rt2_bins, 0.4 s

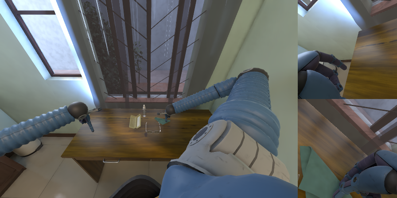R 420 -660 25, -2 3 -100, 61 -79 -4, 1, tips 15 29 144, 16 55 142, 6 34 81, -9 31 71. L 680 -86 210, 0 0 -100, -100 0 0, 85, tips 15 27 139, 15 -111 142, 6 -34 80, -8 -31 71. Camera 59 -67 767, 58 -57 -59, -70 -72 0

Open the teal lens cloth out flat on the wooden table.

0 128 154 135 127 127 124 236 129 128 128 128 129 128 128 128 128 128 128 128 128 128 128 128 128 128 68 128 128 128 128 128 128 128 128 128 128 128 128
